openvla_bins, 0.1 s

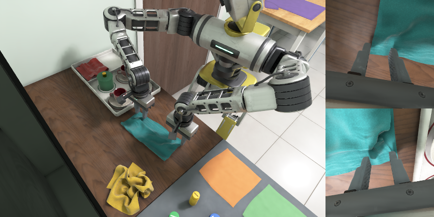R -93 20 924, -5 65 76, -75 -52 40, 33. L 63 120 849, -6 65 76, -75 -53 39, 32. Base. Camera 750, 5 -65 -76

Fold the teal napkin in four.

128 126 126 128 128 128 76 128 126 126 128 128 128 75 128 128 128
